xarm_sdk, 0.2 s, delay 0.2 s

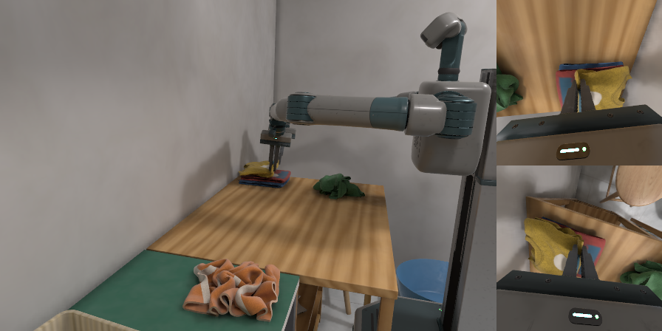R 686 -277 846, 8 21 -98, -99 -13 -11, 9. L 678 -152 846, 12 -20 -97, 99 14 9, 8. Base. Camera 318 1413 1254, 28 -93 -24, -96 -29 1
right.set_servo_cartesian([685.9, -277.4, 845.5, -173.4, 11.0, -81.3])
right.set_gripper_position(60)
left.set_servo_cartesian([678.2, -152.4, 845.7, 174.6, 12.3, 97.2])
left.set_gripper_position(51)
base.move(0.0, 0.0, 0.0)

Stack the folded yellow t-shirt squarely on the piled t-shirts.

right.set_servo_cartesian([677.2, -276.2, 836.5, -180.4, 11.7, -82.7])
right.set_gripper_position(31)
left.set_servo_cartesian([670.4, -151.3, 838.0, 182.5, 11.6, 97.7])
left.set_gripper_position(31)
